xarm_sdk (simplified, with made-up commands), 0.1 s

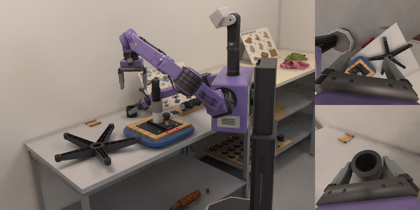R 776 -319 743, 85 23 -47, 26 -96 0, 90. L 440 344 1134, 0 0 -100, 98 17 0, 94. Base. Camera -206 1754 1600, 33 -88 -34, -94 -34 -6
right.set_servo_cartesian([776.2, -319.4, 743.4, -179.7, -62.0, 15.1])
right.set_gripper_position(810)
left.set_servo_cartesian([439.6, 344.1, 1133.6, 179.8, 0.0, 100.0])
left.set_gripper_position(850)
base.move(0.0, 0.0, 0.0)

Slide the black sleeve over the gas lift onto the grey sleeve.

right.set_servo_cartesian([776.3, -319.4, 743.2, -179.7, -62.0, 15.0])
right.set_gripper_position(629)
left.set_servo_cartesian([439.6, 344.0, 1133.6, 179.8, 0.0, 99.9])
